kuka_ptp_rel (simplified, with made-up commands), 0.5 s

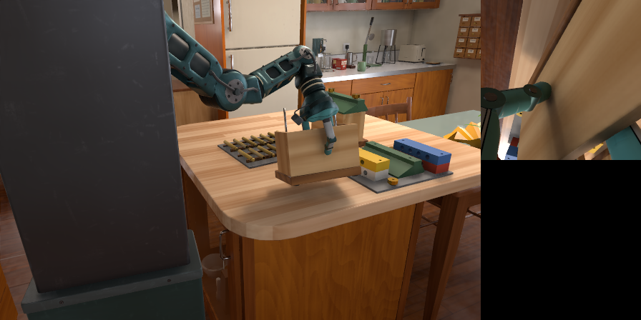R joints 65 43 63 -44 -110 -74, 224 -520 1055, -1 -21 -98, 100 -2 0, 4, tips 0 -19 151, 5 3 152, -5 3 152. Torso joints 834. Base. Camera -577 -77 1377, 90 -23 -37, -26 -97 -3

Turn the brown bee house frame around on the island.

PTP_REL {A1 0.10, A2 0.05, A3 2.91, A4 -0.71, A5 -2.02, A6 -2.20}
GRIP(20.8)
